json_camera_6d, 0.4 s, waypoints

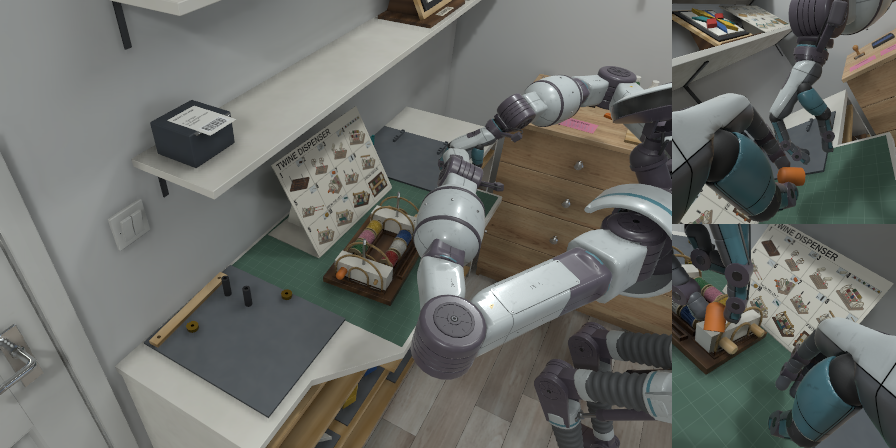R 370 -139 1614, -12 85 51, -98 -18 6, 28, tips 21 34 153, 30 82 154, 6 82 154. L 325 -115 1486, 3 43 90, -7 90 -43, 6, tips 22 -39 152, 24 -77 154, 9 -55 78. Base. Camera 1034, -1 -78 -63
{"right": {"position": [0.370, -0.139, 1.614], "rotation": [-0.145, 0.494, -0.857, -0.982, -0.178, 0.064], "gripper": 0.028, "thumb": [0.021, 0.034, 0.153], "index": [0.030, 0.082, 0.154], "middle": [0.006, 0.082, 0.154]}, "left": {"position": [0.325, -0.115, 1.486], "rotation": [0.997, 0.046, -0.055, -0.065, 0.900, -0.432], "gripper": 0.006, "thumb": [0.022, -0.039, 0.152], "index": [0.024, -0.077, 0.154], "middle": [0.009, -0.055, 0.078]}, "base": [0.000, 0.000, 0.000]}

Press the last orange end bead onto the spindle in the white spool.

{"right": {"position": [0.303, -0.069, 1.603], "rotation": [-0.399, 0.408, -0.821, -0.912, -0.268, 0.310], "gripper": 0.028, "thumb": [0.022, 0.034, 0.153], "index": [0.030, 0.082, 0.154], "middle": [0.006, 0.082, 0.154]}, "left": {"position": [0.296, -0.115, 1.410], "rotation": [0.960, -0.276, -0.053, 0.230, 0.879, -0.418], "gripper": 0.000, "thumb": [0.024, -0.048, 0.150], "index": [0.026, -0.068, 0.152], "middle": [0.009, -0.056, 0.078]}, "base": [0.000, 0.000, 0.000]}
